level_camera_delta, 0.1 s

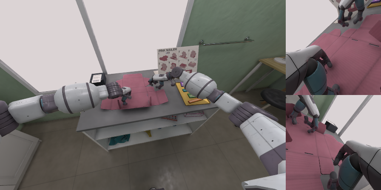R 103 608 642, -22 97 13, -89 -25 37, 11, tips 24 36 134, 26 80 135, 8 54 93. L -126 622 494, 0 100 0, -22 0 -97, 38, tips 22 -18 143, 22 -99 145, 8 -54 93. Base. Head -8 49. Camera 636, 0 75 66, 100 0 0

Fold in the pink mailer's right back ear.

R503510503501500501501t500500500i500500500m500500499 L499522497499500500497t503499501i500504501m500500500 B500500500
